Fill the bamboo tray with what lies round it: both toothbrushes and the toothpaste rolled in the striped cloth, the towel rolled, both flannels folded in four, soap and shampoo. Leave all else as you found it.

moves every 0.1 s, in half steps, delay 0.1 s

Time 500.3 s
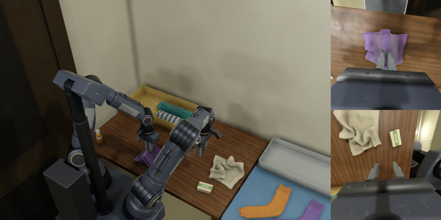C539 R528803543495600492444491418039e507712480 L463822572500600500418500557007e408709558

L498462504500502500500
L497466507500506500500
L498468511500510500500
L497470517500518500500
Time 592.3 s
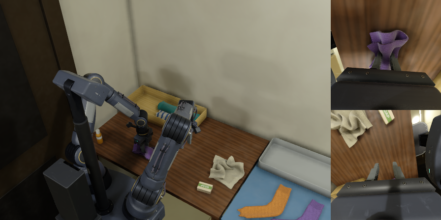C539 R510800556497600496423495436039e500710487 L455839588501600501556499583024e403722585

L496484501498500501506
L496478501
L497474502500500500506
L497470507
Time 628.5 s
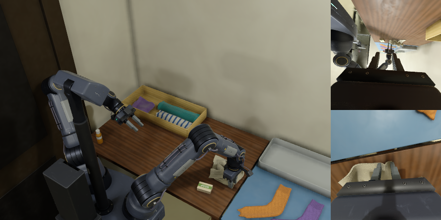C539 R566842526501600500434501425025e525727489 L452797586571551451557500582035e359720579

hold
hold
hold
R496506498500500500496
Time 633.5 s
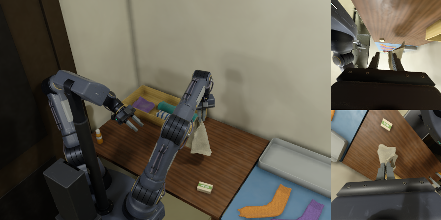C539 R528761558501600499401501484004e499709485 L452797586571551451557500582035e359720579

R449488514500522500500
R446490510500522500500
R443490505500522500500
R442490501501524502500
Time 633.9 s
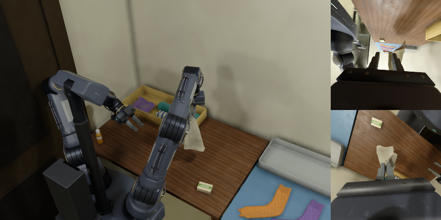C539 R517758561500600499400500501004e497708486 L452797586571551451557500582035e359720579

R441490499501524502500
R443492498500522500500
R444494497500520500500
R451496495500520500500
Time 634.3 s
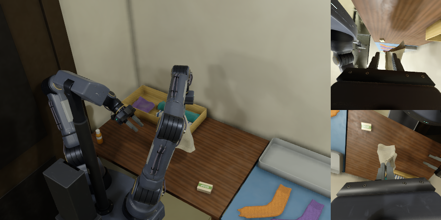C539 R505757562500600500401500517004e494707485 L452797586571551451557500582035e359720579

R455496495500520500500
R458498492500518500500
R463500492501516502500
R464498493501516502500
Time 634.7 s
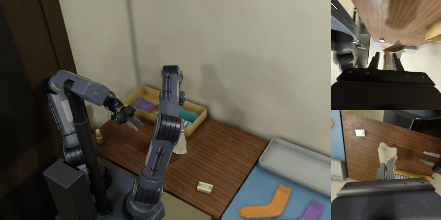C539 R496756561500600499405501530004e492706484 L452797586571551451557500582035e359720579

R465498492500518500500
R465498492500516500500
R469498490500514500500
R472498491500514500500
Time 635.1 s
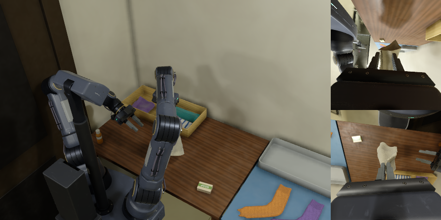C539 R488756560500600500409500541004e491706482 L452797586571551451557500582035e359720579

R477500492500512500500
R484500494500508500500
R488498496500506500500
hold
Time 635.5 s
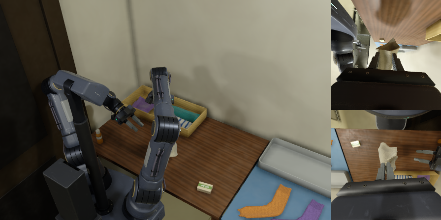C539 R483756559500600500412500548004e490706481 L452797586571551451557500582035e359720579

hold
R501500497
hold
hold
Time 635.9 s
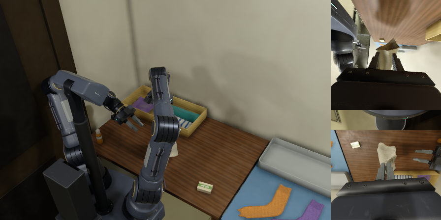C539 R483756559500600499413500549004e490706481 L452797586571551451557500582035e359720579

hold
hold
R501498494
hold
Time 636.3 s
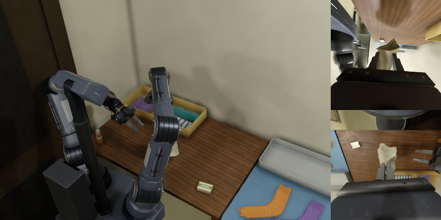C539 R483756559500600499413500549004e490706481 L452797586571551451557500582035e359720579

hold
hold
hold
hold
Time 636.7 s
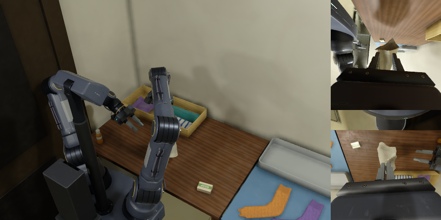C539 R483756558500600499413500549004e490706481 L452797586571551451557500582035e359720579

hold
hold
hold
hold
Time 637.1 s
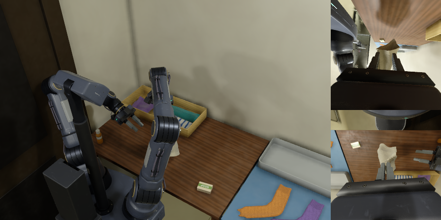C539 R483756558500600499413500549004e490706481 L452797586571551451557500582035e359720579

hold
hold
hold
hold
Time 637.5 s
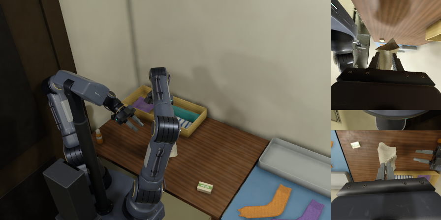C539 R483756558500600499413500549004e490706481 L452797586571551451557500582035e359720579

hold
hold
hold
hold
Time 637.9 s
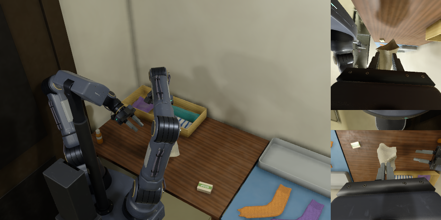C539 R483756558500600499413500549004e490706481 L452797586571551451557500582035e359720579

hold
hold
hold
hold
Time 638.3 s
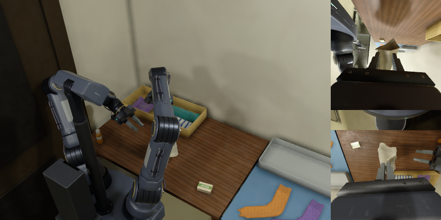C539 R483756558500600499413500549004e490706481 L452797586571551451557500582035e359720579

hold
hold
hold
hold
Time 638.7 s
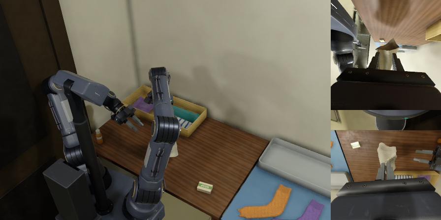C539 R483756558500600499413500549004e490706481 L452797586571551451557500582035e359720579

hold
hold
hold
hold
hold
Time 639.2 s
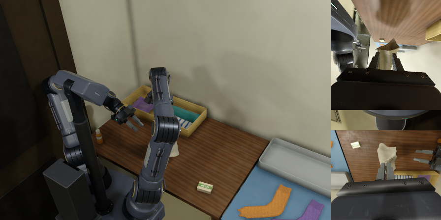C539 R483756558500600499413500549004e490706481 L452797586571551451557500582035e359720579

hold
hold
hold
hold
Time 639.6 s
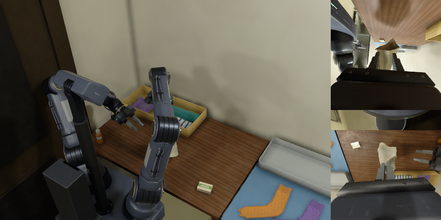C539 R483756558500600499413500549004e490706481 L452797586571551451557500582035e359720579

hold
hold
hold
hold
hold
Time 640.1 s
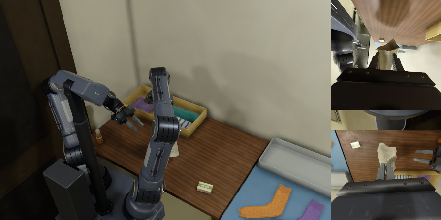C539 R483756558500600499413500549004e490706481 L452797586571551451557500582035e359720579

hold
hold
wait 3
L503500491499500498487
L507500485
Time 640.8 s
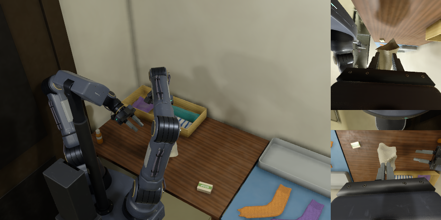C539 R483756558500600499413500549004e490706481 L452797586571550451557500582035e359720579

L513500476499500498500
L518500466498500497500
L522502458498500497500
L524502454498500497500
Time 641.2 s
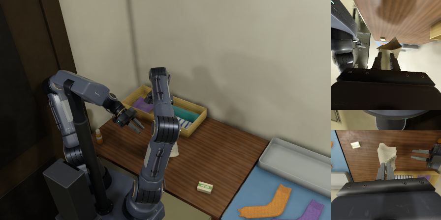C539 R483756558500600499413500549004e490706481 L455797581572548450557500582022e359720579

L526500453497500495500
L526500453
L524500457499500496500
L518500463499500496500
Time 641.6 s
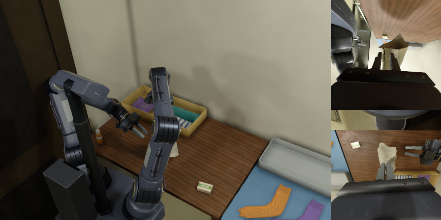C539 R483756558500600499413500549004e490706481 L461797571573546449557500582022e361721581

L514500471498500497500
L511500480
hold
hold
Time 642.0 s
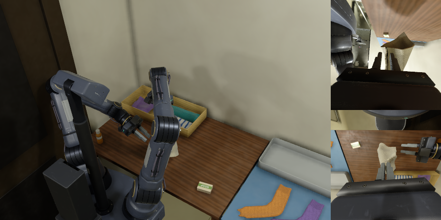C539 R483756558500600499413500549004e490706481 L464798566574544449557500582022e361722583

hold
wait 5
L504502495
L509504492499500498500
L514508485
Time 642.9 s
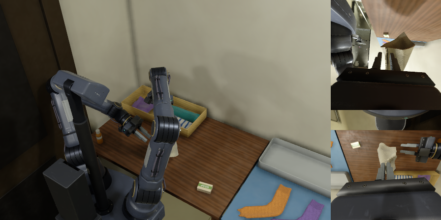C539 R483756558500600499413500549004e490706481 L464798566574544449557500582022e362722583

L519510482499500498500
L523512477499500498500
L523512477
L523512477501500497500
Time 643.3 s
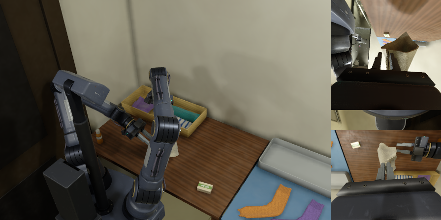C539 R483756558500600499413500549004e490706481 L468801562575542448557500582022e364725589

L521510478
L515508483499500498500
L509504489499500498500
L505502494
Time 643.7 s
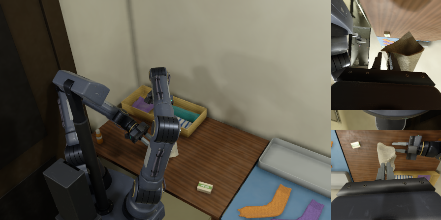C539 R483756558500600499413500549004e490706481 L472803559575541448557500582022e367730594

hold
hold
hold
hold
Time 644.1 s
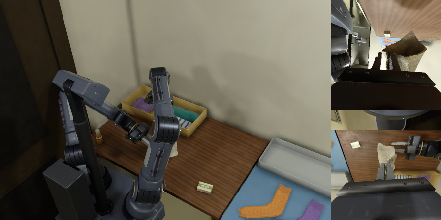C539 R483756558500600499413500549004e490706481 L473803558575540448557500582022e367731595

hold
hold
hold
hold
hold
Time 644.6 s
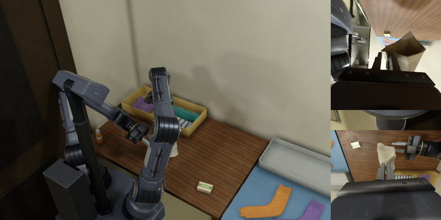C539 R483756558500600499413500549004e490706481 L473803559575540448557500582022e367731595

hold
hold
L501500497
L504500495
L507500495
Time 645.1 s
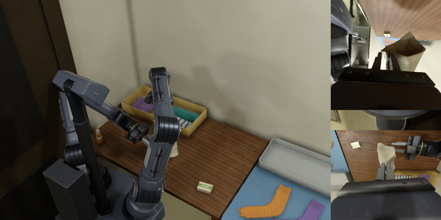C539 R483756558500600499413500549004e490706481 L473803558575540448557500582022e367731595

L505500497
hold
L501498497
L501498497500500500478
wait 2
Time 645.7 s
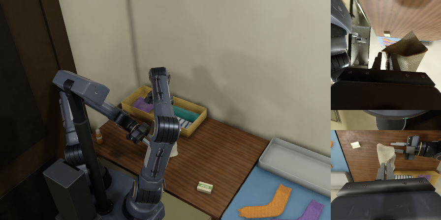C539 R483756558500600499413500549004e490706481 L474803558575540448557500582022e368731596

hold
hold
hold
hold
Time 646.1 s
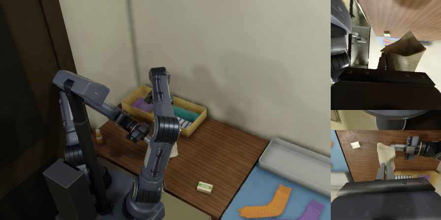C539 R483756558500600499413500549004e490706481 L474803558575540448557500582003e368731596

hold
hold
hold
hold
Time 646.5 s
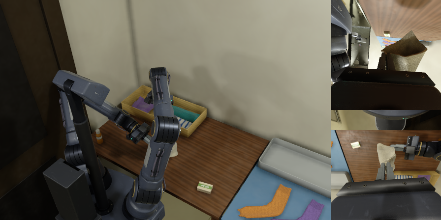C539 R483756558500600499413500549004e490706481 L474803558575540448557500582003e368731596

hold
hold
hold
hold
hold
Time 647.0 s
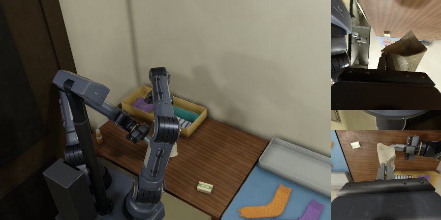C539 R483756558500600499413500549004e490706481 L474803558575540448557500582003e368731596

hold
hold
hold
R499500498 L496498501501500502500
L491498504502500503500
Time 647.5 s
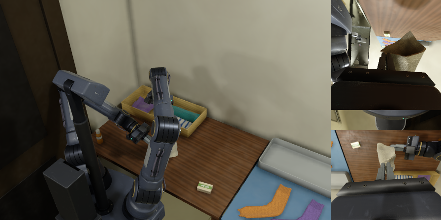C539 R483756558500600499413500549004e490706481 L474803558575540448557500582003e368731596

R498502497501502502500 L483496507503500505500
R497504495502502503500 L478494510506500508500
R495506493502502503500 L473492514507500510500
R495508493504502502500 L471490518508500512500
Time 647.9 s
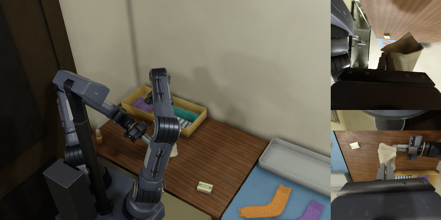C539 R482757558499600500413499550004e490706480 L470802560573546450557500582003e367727591

R495510493505502504500 L466490521508500512500
R495510493503502505500 L463490521509500513500
R495508493503502505500 L465490520509500513500
R494510495503502505500 L466488521510502515500
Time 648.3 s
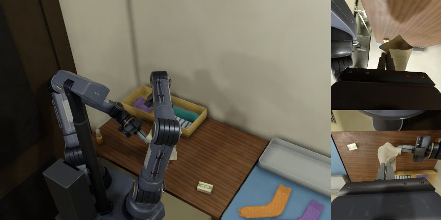C539 R482759557496600502414495551004e491706478 L463800565569555453556500583003e365719580

R494510495503504505500 L468486520510502515500
R495510493503504505500 L470488516510500515500
R495510493503502505500 L473488514509500513500
R495512493503502505500 L475486513509500513500
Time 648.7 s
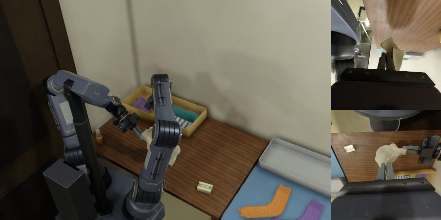C539 R481762556493600505415491553004e491706476 L457798569563565457557500582003e363713570

R495512496505502507500 L475482513510500515500
R494512495505502507500 L475482513511500516500
R493512493506502508500 L476480512511500516500
R494514495506504508500 L476480512511500516500
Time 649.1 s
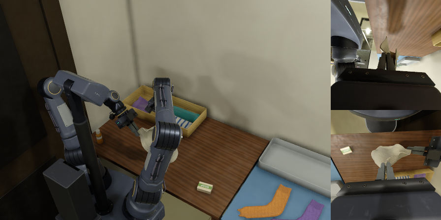C539 R480764556488599508416486553004e491706473 L452795572555574462557500582003e362710561

R494516495506504508500 L475478510511500516500
R493516493506504508500 L475478510511500516500
R493514493506502508500 L477478509511500516500
R494514495506502508500 L480478509511500516500
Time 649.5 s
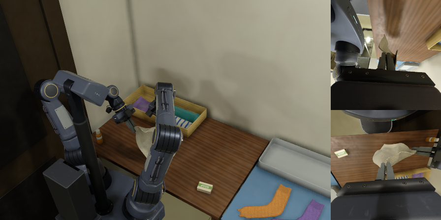C539 R479768555483598512419479555004e492706470 L447790575546583468557500583003e361708554

R494514495506502508500 L481478508511502516500
R495512493506502508500 L483478507511502516500
R495512493506502508500 L482480505511500516500
R495510496506500508500 L483480504511500516500
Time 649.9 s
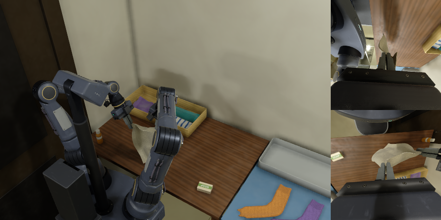C539 R478771554477596516421472555004e492707467 L443786577536590475557500582003e360708551

R495508496506500508500 L486482505510500515500
R495508496506500508500 L489482505510500515500
R495508496506500508500 L488484504511500516500
R495508496506500508500 L488482504513500518500
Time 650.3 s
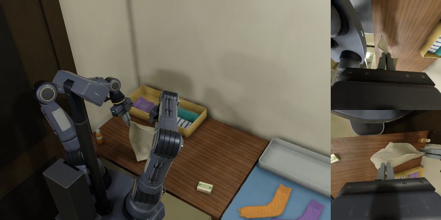C539 R477773554472594520423466553004e492707465 L440782578525595483557500582003e360707549

R495508496507500510500 L488482504513500518500
R495508496507500510500 L488482504511500516500
R495508496506500508500 L490484502510500518500
R495508496505500507500 L490484502510500515500
